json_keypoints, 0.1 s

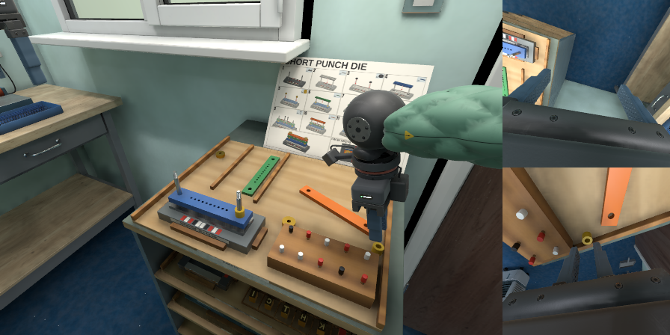R 690 -259 69, -7 -25 -97, 97 -25 -1, 24. L 589 403 324, 0 0 -100, 0 100 0, 110. Base. Camera 309 -171 431, 76 32 -56, 37 -93 -3
{"right": {"points": [698.3, -228.8, 184.9, 668.4, -253.5, 69.2, 710.9, -264.6, 69.0]}, "left": {"points": [589.5, 403.6, 444.4, 589.3, 468.5, 324.3, 589.4, 338.5, 324.5]}, "base": [0.0, 0.0, 0.000]}

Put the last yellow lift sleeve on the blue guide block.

{"right": {"points": [699.8, -231.5, 174.3, 670.0, -256.8, 58.8, 712.4, -268.0, 58.6]}, "left": {"points": [589.8, 404.2, 444.3, 589.6, 469.0, 324.1, 589.6, 339.0, 324.4]}, "base": [0.0, -0.1, 0.000]}
